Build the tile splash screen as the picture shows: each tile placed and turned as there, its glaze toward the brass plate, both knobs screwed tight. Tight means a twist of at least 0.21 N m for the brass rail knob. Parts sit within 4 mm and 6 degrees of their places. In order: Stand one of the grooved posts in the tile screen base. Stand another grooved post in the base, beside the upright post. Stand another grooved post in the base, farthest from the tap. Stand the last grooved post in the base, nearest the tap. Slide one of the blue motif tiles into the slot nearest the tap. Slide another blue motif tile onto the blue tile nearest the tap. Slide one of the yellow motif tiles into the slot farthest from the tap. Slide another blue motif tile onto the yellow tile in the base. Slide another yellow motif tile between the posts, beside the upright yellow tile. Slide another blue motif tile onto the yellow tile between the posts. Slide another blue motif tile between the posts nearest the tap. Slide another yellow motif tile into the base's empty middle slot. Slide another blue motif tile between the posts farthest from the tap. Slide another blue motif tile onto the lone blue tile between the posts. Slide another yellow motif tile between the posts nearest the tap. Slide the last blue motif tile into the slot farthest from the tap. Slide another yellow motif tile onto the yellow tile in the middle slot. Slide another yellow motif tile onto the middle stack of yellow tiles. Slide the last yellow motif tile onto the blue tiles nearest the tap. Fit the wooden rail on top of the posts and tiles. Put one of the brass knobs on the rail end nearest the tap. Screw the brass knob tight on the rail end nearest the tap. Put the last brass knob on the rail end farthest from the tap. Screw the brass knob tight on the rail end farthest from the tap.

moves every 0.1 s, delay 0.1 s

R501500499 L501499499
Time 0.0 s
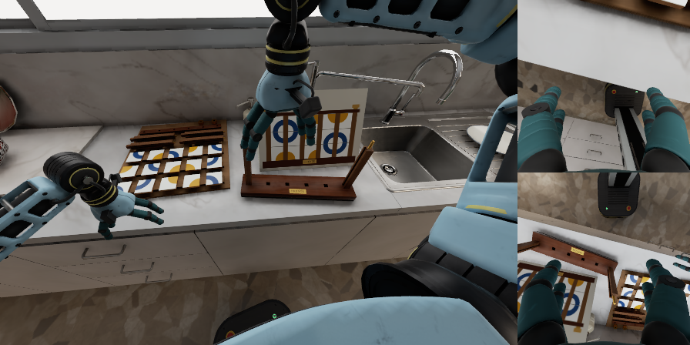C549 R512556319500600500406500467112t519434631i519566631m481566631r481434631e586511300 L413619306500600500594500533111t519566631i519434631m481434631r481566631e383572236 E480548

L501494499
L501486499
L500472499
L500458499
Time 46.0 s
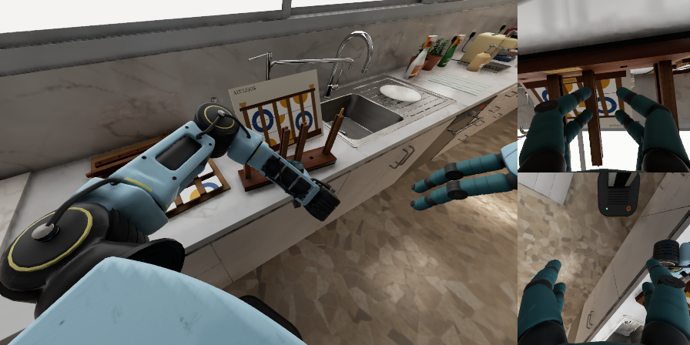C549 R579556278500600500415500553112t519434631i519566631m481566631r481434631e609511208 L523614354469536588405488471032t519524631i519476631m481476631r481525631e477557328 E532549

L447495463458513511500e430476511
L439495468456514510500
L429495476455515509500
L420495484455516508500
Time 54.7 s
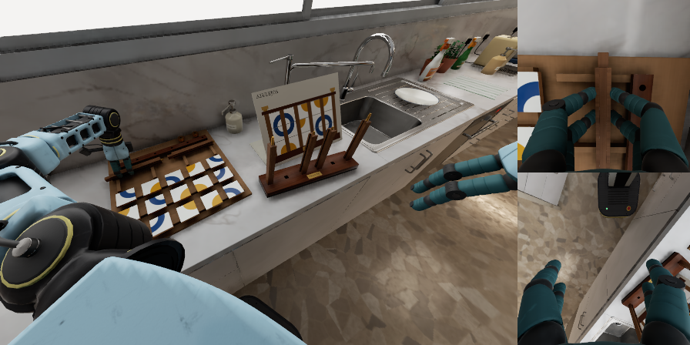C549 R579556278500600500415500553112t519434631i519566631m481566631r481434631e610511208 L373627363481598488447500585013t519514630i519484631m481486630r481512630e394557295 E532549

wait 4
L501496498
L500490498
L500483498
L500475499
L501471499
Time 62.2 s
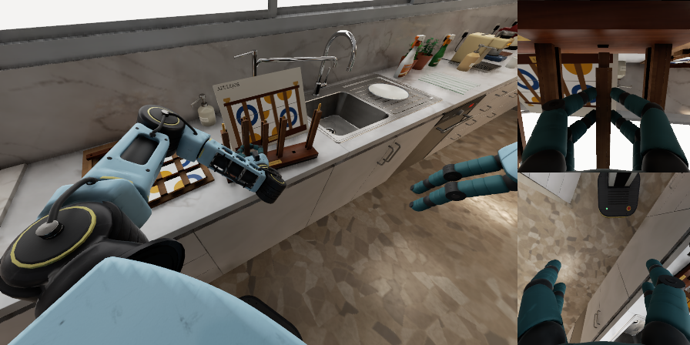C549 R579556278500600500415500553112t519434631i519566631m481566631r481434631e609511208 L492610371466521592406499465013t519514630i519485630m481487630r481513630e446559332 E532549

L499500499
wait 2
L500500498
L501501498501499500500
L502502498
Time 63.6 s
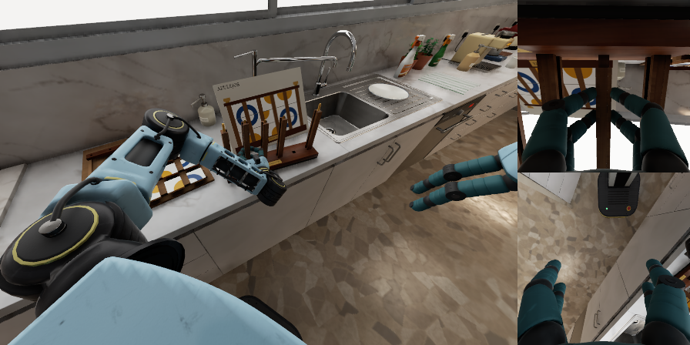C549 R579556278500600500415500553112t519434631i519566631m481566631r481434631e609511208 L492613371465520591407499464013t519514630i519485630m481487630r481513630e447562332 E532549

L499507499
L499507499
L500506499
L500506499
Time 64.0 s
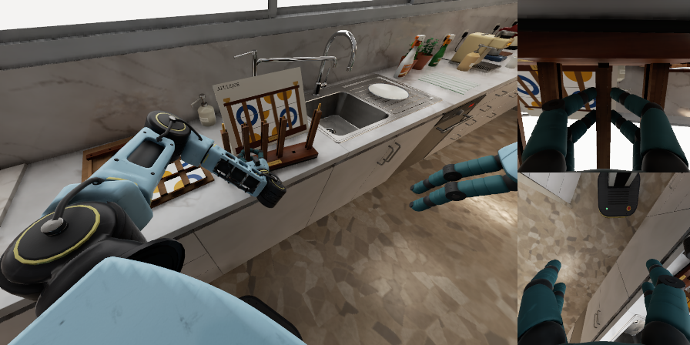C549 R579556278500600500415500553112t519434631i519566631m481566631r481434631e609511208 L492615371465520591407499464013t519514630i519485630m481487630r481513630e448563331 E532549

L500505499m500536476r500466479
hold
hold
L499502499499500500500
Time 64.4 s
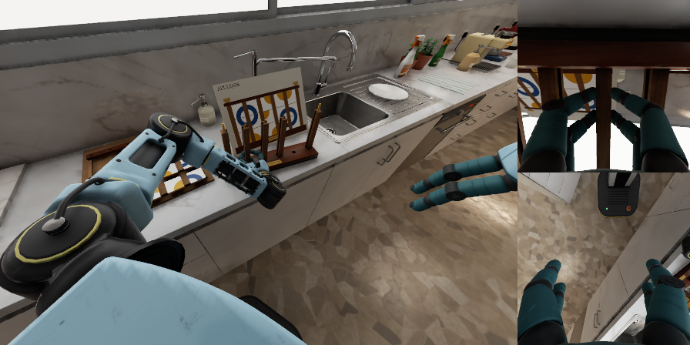C549 R579556278500600500415500553112t519434631i519566631m481566631r481434631e609511208 L492617371465520592407500464013t518515630i519485630m481487630r481513630e448564332 E532549

hold
hold
L499500500500500500500
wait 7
Lt500477488i500538472m500534478r500467480
Lt500488495i500521489m500518491r500483492
Lt500501500i500499500m500499500r500501500
Lt500502500i500498500m500498500r500502500
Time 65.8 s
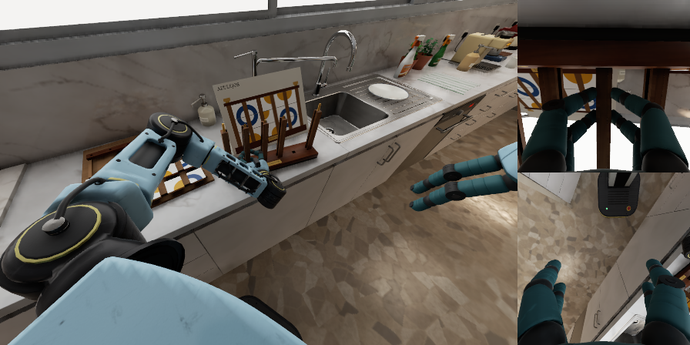C549 R579556278500600500415500553112t519434631i519566631m481566631r481434631e609511208 L492617372465520591407500464013t518515630i519485630m481487630r481513630e448564332 E532549

Lt500504500i500496500m500496500r500504500
Lt500506500i500494500m500492500r500508500
Lt500508501i500493501m500491500r500509500
Lt500504501i500495501m500494501
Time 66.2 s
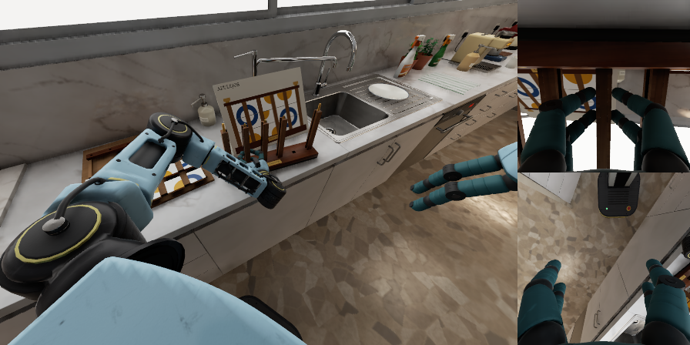C549 R579556278500600500415500553112t519434631i519566631m481566631r481434631e609511208 L492617372465520591407499464022t518519630i519481630m481482630r481518631e448564331 E532549

Li500498501r500503501
L501498495r500501500
L504498489e507498501
L509497480499501499500e527478504
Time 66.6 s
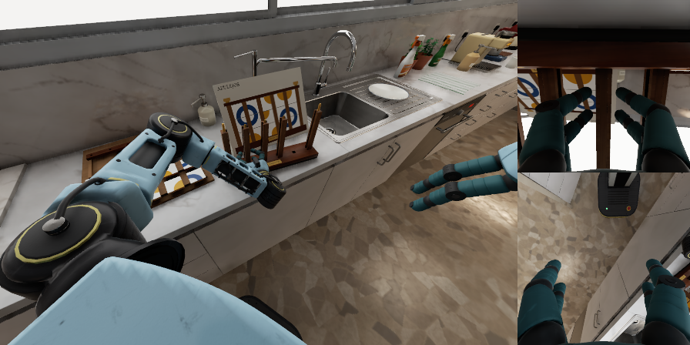C549 R579556278500600500415500553112t519434631i519566631m481566631r481434631e609511208 L492617371465520591407499464031t518524631i519476631m481476631r481524631e448564331 E532549

L510493474e542462504
L508490477500500500500e540460503
Lt500501500e527473501
L500495493
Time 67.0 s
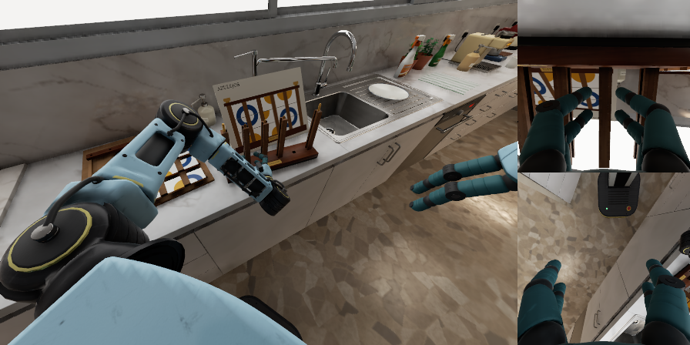C549 R579557278500600500415500553112t519434631i519566631m481566631r481434631e609511208 L495616365467521592406500466031t518523631i519476631m481476631r481524631e457556332 E532549

hold
hold
hold
L492499495494501502500
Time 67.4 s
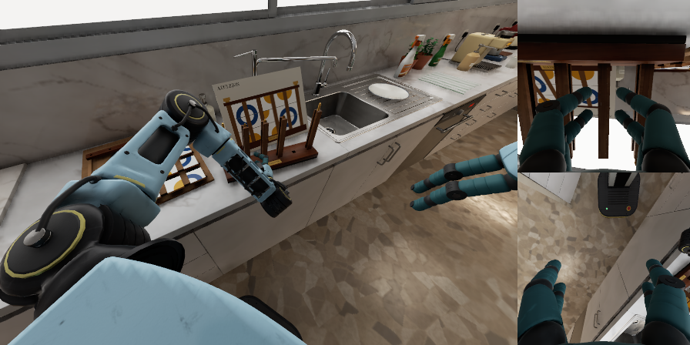C549 R579556278500600500415500553112t519434631i519566631m481566631r481434631e609511208 L495614363465520592406499465032t518524631i519476631m481476631r481524631e460552332 E532549

L485499490488503505500
L480498482479504508500
L477497477472505510500
L474496473465505512500
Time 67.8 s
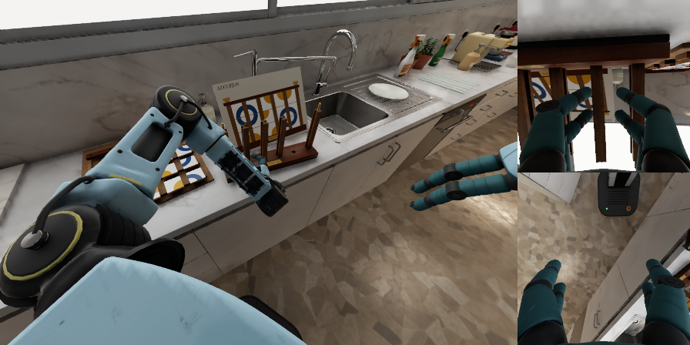C549 R579556278500600500415500553112t519434631i519566631m481566631r481434631e609511208 L492614361467528590406492467032t518524631i519476631m481476631r481524631e455549333 E532549

L469495473460506512500e444474490
L462493476457507511500e428482482
L455492481456509509500e412498471
L444492491455511507500e399519455
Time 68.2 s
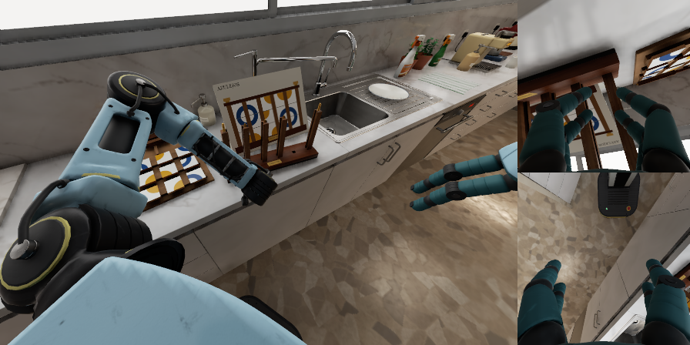C549 R579556278500600500415500553112t519434631i519566631m481566631r481434631e609511208 L482614353466557575407469481032t518524631i519476631m481476631r481524631e439542330 E532549

L433492502456513505500e400531441
L423493515459515502500
L417495525464517500500
L416498534470519498500
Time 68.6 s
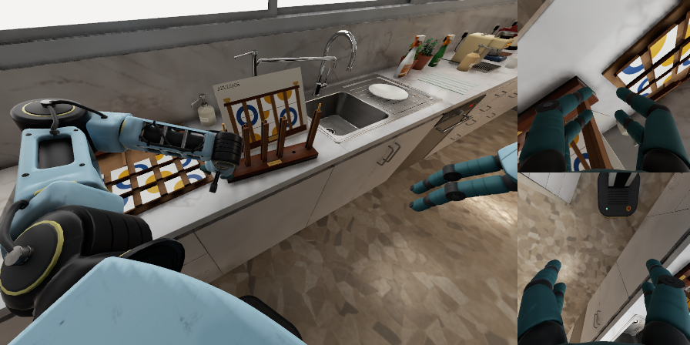C549 R579556278500600500415500553112t519434631i519566631m481566631r481434631e610511208 L464612352469584543409461511032t518524631i519476631m481476631r481524631e408549314 E532549

L418501540475520497500
L422503543481520496500
L427505544485520496500e494508488
L436506540490518497500
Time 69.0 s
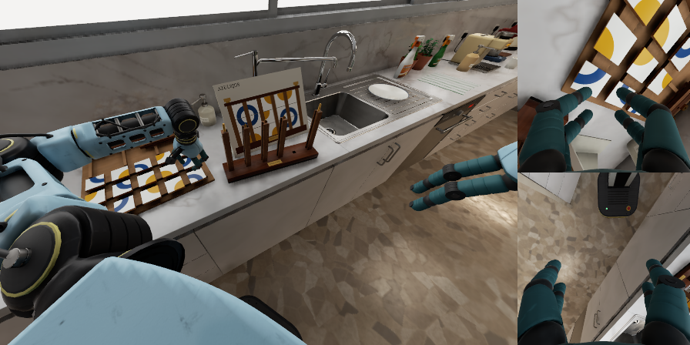C549 R579556278500600500415500553112t519434631i519566631m481566631r481434631e610511209 L439613363479596520413472541032t518524631i519476631m481476631r481524631e395556299 E532549

L446506534492516498500
L458505524495512499500
L468503517496509500500
L480501509
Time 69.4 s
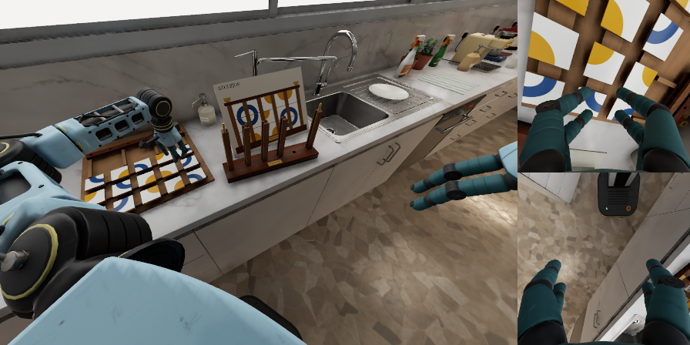C549 R579556278500600500415500553112t519434631i519566631m481566631r481434631e610511208 L421615375486598512421482559032t518524631i519476631m481476631r481524631e396557298 E532549

hold
hold
hold
hold
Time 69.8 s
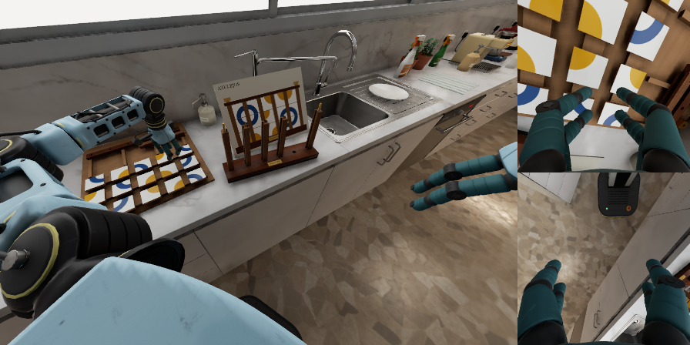C549 R579556278500600500415500553112t519434631i519566631m481566631r481434631e610511208 L415615377487599511424483563032t518524631i519476631m481476631r481524631e396556299 E532549

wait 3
L501499498
hold
hold
L501499499
hold
hold
B501501500
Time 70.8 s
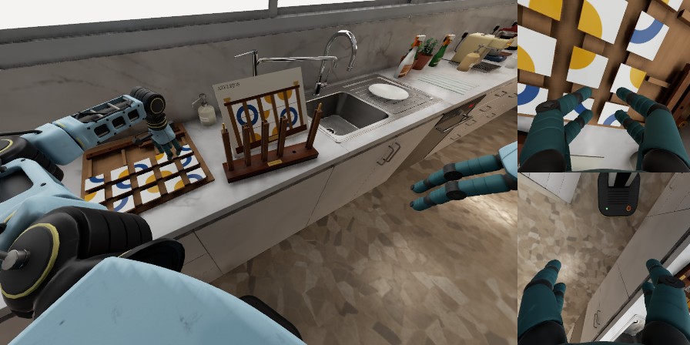C549 R579556278500600500415500553112t519434631i519566631m481566631r481434631e610511208 L416615377486598511424482563032t518524631i519476631m481476631r481524631e396556299 E532549

B507506500
B518514500
B530524500
B539532500
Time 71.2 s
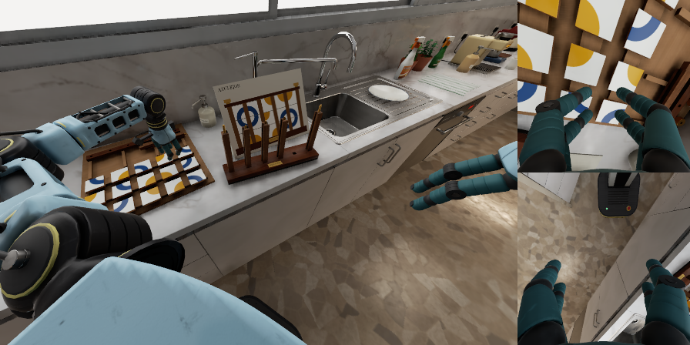C549 R579556278500600500415500553112t519434631i519566631m481566631r481434631e610511212 L416615378486598512424482562032t518524631i519476631m481476631r481524631e396556303 E532549

B544536500
B543535500
B537530500
B527522500
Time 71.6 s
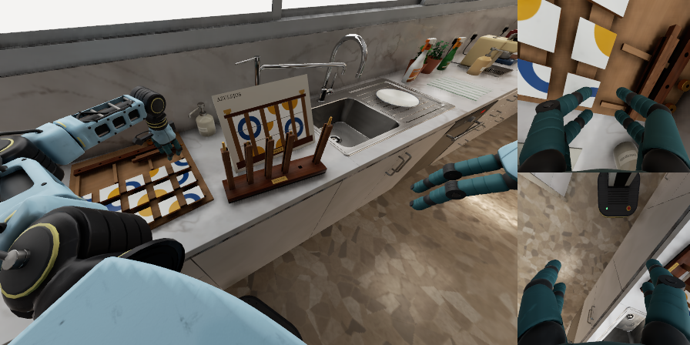C549 R579556278500600499415500553112t519434631i519566631m481566631r481434631e610511207 L416616377486598511424483563032t518524631i519476631m481476631r481524631e396556298 E532549

B514511500
hold
hold
hold
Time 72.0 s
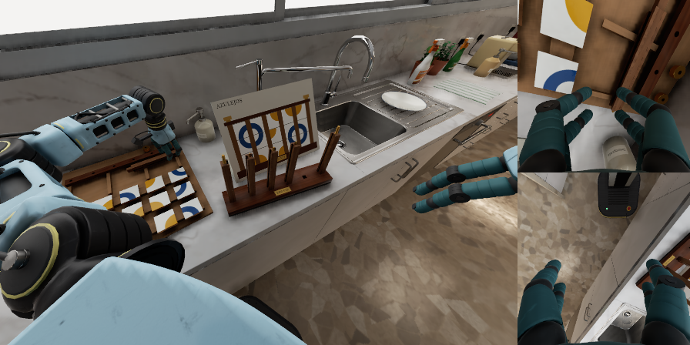C549 R579556277500600500415500553112t519434631i519566631m481566631r481434631e610511205 L416615376486598511424482563032t518524631i519476631m481476631r481524631e396556297 E532549

hold
hold
hold
hold
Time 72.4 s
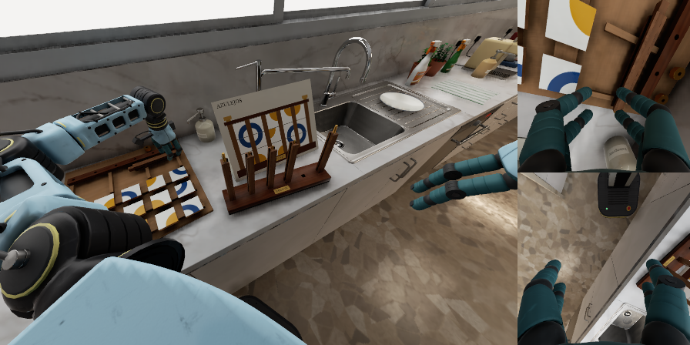C549 R579556278500600500415500553112t519434631i519566631m481566631r481434631e610511209 L416615378486598511424482563032t518524631i519476631m481476631r481524631e396556300 E532549

hold
hold
hold
hold
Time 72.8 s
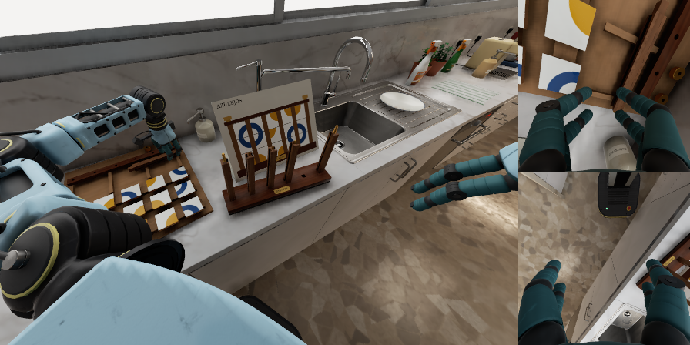C549 R579556278500600500415500553112t519434631i519566631m481566631r481434631e610511209 L416615377486598511424482563032t518524631i519476631m481476631r481524631e396556300 E532549

hold
hold
L489496497497503500500
L476494496494506500500
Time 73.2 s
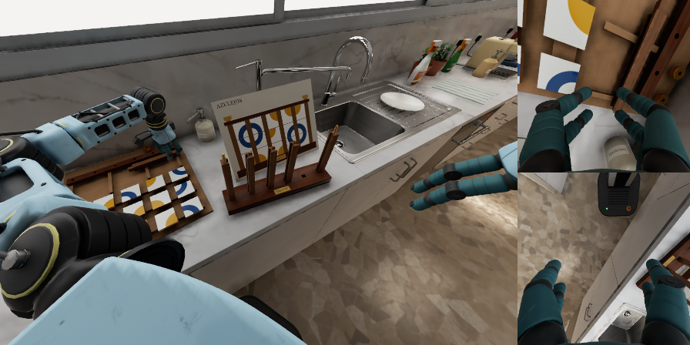C549 R579556278500600500415500553112t519434631i519566631m481566631r481434631e610511208 L416615377486598511424482563032t518524631i519476631m481476631r481524631e396556299 E532549

L459495495489512500500
L448497494485516501500
L444498494484518503500
L447499495485518504500
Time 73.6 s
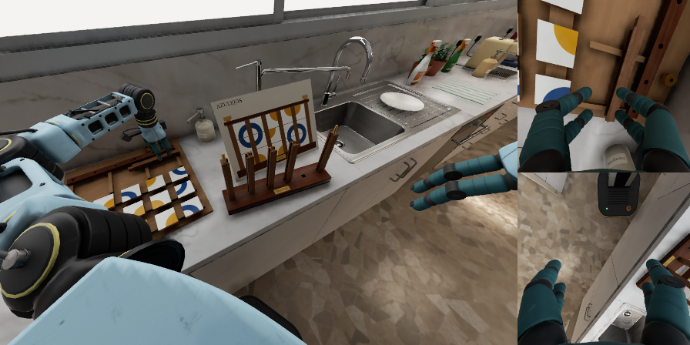C549 R579556278500600500415500553112t519434631i519566631m481566631r481434631e610511208 L405614377487599503431489571032t518524631i519476631m481476631r481524631e396556300 E532549

L458501496487515505500
L469504497490512504500
L482504497
L491502498497504502500
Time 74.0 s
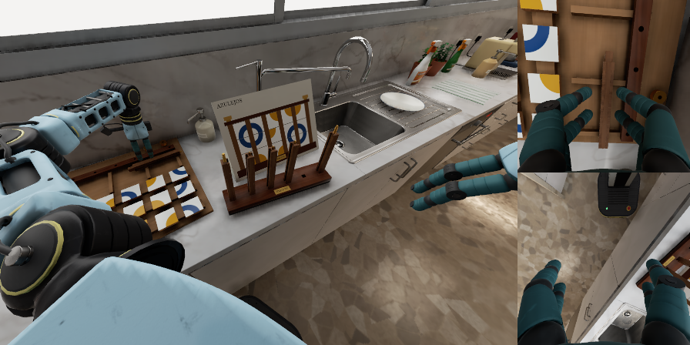C549 R579556278500600500415500553112t519434631i519566631m481566631r481434631e610511208 L392615375484598491443498582032t518524631i519476631m481476631r481524631e399554304 E532549

hold
hold
hold
hold
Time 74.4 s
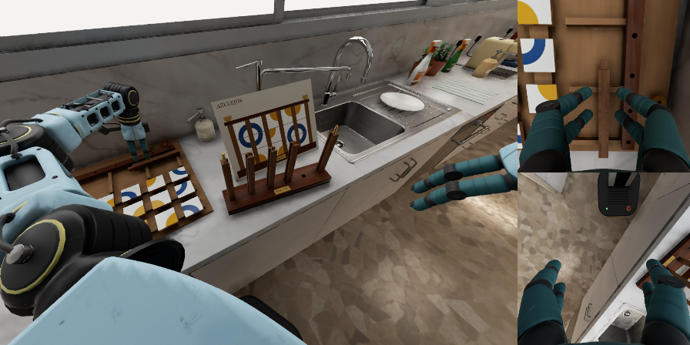C549 R579556278500600500415500553112t519434631i519566631m481566631r481434631e610511208 L388616375481598488448500585032t518524631i519476631m481476631r481524631e400553305 E532549

L499507499500500501500
L498516499
L498523499
L499525499
L500523499
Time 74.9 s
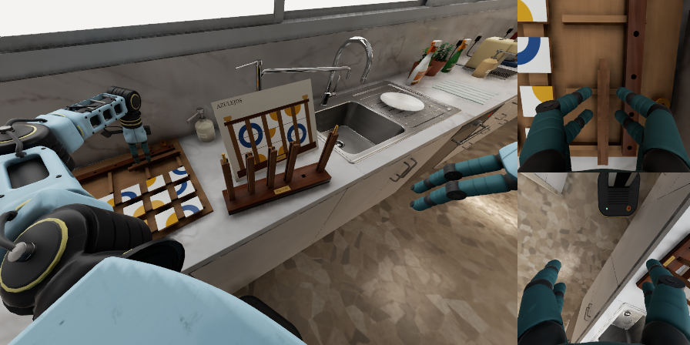C549 R579556278500600500415500553112t519434631i519566631m481566631r481434631e610511208 L388620375481597488448500585032t518524631i519476631m481476631r481524631e400553306 E532549

L500519498
hold
L500505498
hold
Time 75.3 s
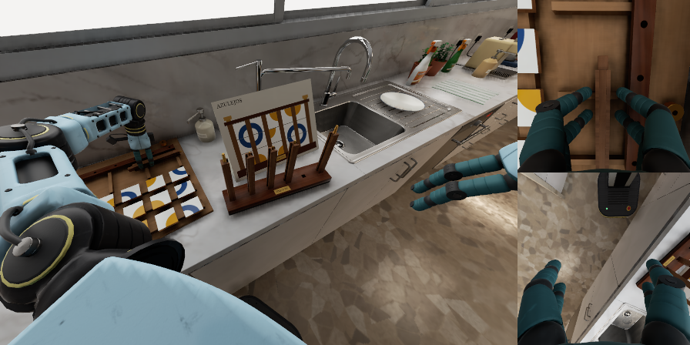C549 R579556278500600500415500553112t519434631i519566631m481566631r481434631e610511208 L388626375480597488448500585032t518524631i519476631m481476631r481524631e401554307 E532549

hold
hold
Lt500494500i500506500m500506500r500495500
Lt500488500i500512500m500512500r500489500
Lt500488500i500512500m500513500r500489500
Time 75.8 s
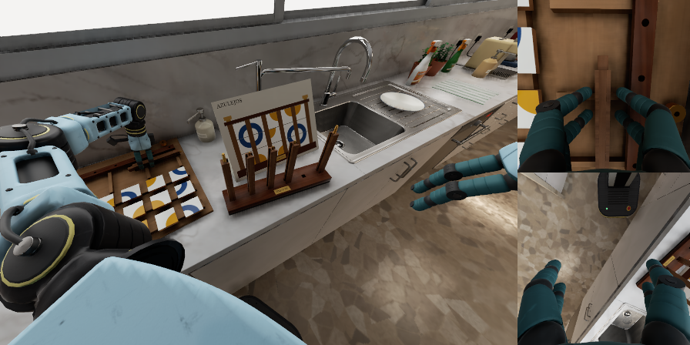C549 R579556278500600500415500553112t519434631i519566631m481566631r481434631e610511208 L388627375481597488448500585030t518523631i519477631m481477631r481524631e401554307 E532549

Lt500495500i500506500m500506500r500490500
Lt500499499i500503499r500501500
Lt500488495i500519491m500517492r500485493
Lt500477489i500534481m500532481r500470483
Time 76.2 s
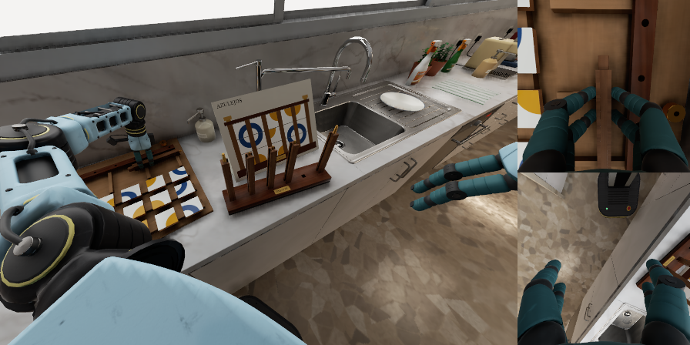C549 R579556278500600500415500553112t519434631i519566631m481566631r481434631e610511208 L388627375481597488448500585017t518516632i519483632m481485632r481516632e401554307 E532549

Lt500470483i500542470m500540471r500461473
Li500541471m500538473
Lt500472484r500463475
Lr500464476
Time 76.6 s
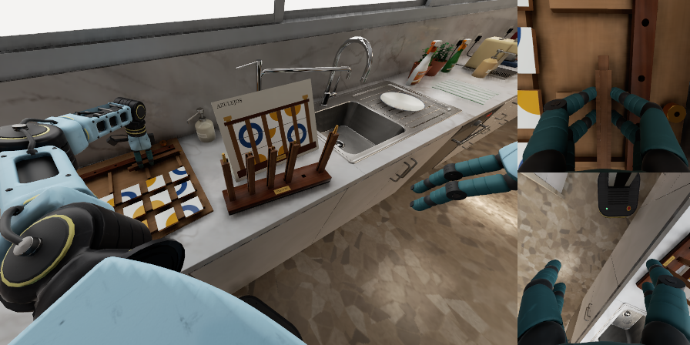C549 R579556278500600500415500553112t519434631i519566631m481566631r481434631e610511208 L388627375481597488448500585013t518514630i519485631m481487630r481513630e402554307 E532549

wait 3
L501498499
L501493499
L501487499
L500479498
L500472498
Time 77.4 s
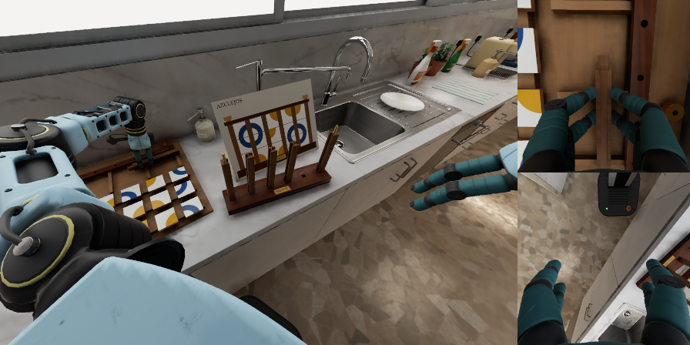C549 R579556278500600500415500553112t519434631i519566631m481566631r481434631e610511208 L388626375481597488448500585013t518514630i519485631m481487630r481513630e401554307 E532549

L500469498
L500471498
L501479499
hold
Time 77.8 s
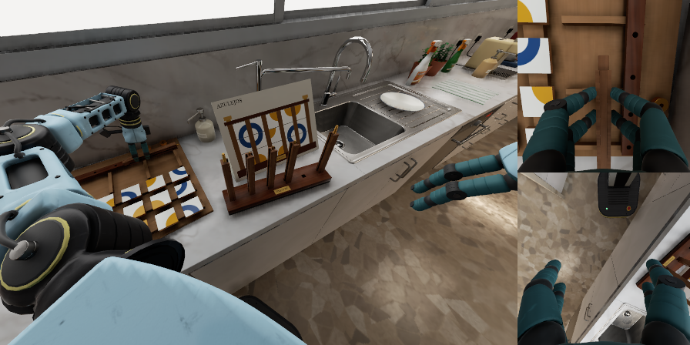C549 R579556278500600500415500553112t519434631i519566631m481566631r481434631e610511208 L388617375481597489448500585013t518514630i519485631m481487630r481513630e400553305 E532549

hold
hold
Lt500473485i500542470
hold
B500498503
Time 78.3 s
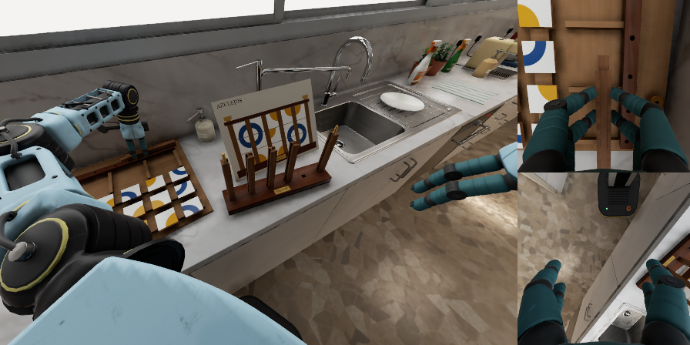C549 R579556278500600500415500553112t519434631i519566631m481566631r481434631e610511208 L388614375481597488448500585013t518514630i519485631m481487630r481513630e400553305 E532549

B500491513
B501480528
B502469543
B503461556
